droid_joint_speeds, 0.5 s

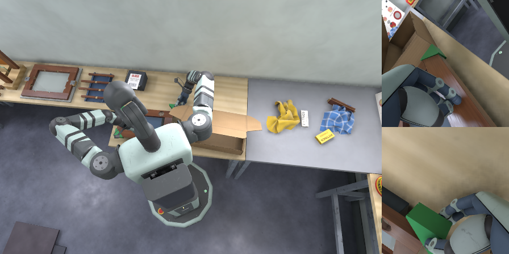R joints 79 32 39 57 22 -70 14, 412 -195 49, -57 82 -1, 3 1 -100, 22, tips 13 20 104, 20 55 105, 5 55 105, -9 36 47. L joints 91 33 52 112 28 -15 -135, 318 68 70, 0 -1 -100, 50 86 -1, 0, tips 12 -41 98, 21 -38 104, 3 -38 104, -8 -35 51. Torso joints 780. Base. Camera -293 -58 1397, 37 -12 -92, -40 -92 -4

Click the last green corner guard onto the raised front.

[0.03, 0.05, 0.02, 0.16, 0.02, 0.12, 0.01, 0.91, 0.000, 0.000, 0.000, 0.000, 0.000, 0.000, 0.000, 0.000, 0.000, 0.000, 0.000, 0.000, 0.00, 0.00, 0.00, 0.00, 0.00, 0.00, 0.00, 1.00, 0.000, 0.000, 0.000, 0.000, 0.000, 0.000, 0.002, 0.002, -0.001, 0.000, 0.000, 0.000, 0.000, 0.000, 0.000, 0.000]
